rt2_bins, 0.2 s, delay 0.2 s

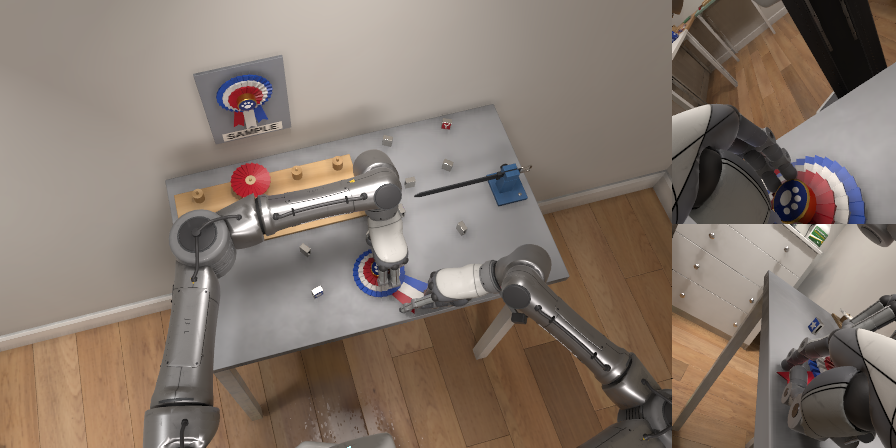R 502 -168 -8, -2 25 -97, -9 96 25, 0, tips 27 86 102, 31 119 131, 6 44 70, -10 40 63. L 559 -49 39, 0 0 -100, 91 40 0, 36, tips 14 -25 134, 26 -78 135, 6 -77 135, -11 -47 60. Base. Camera 55 -12 1328, 42 5 -91, 9 -100 -1

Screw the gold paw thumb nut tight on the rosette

0 128 128 128 128 128 128 255 128 128 128 128 128 128 128 128 128 128 128 128 128 128 128 128 126 207 132 128 128 128 128 128 128 128 128 128 128 129 131 128 128 128
